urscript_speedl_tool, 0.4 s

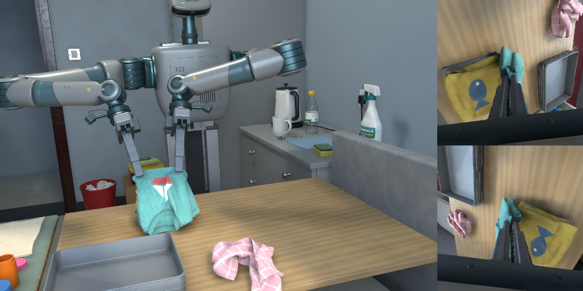R -245 328 1112, 30 86 -41, -22 48 85, 5. L -135 329 1141, -5 86 -50, 22 -48 -85, 4. Base. Camera 478, -1 23 97, 100 5 0

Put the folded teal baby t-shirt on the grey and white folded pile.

speedl(in_tool([0.000, 0.075, -0.005, -0.15, 0.01, 0.03]), a=5) # right
rq_move(255) # right
speedl(in_tool([-0.001, -0.076, -0.006, 0.17, 0.01, -0.03]), a=5) # left
rq_move(255) # left
set_base([0.000, 0.000, 0.000])
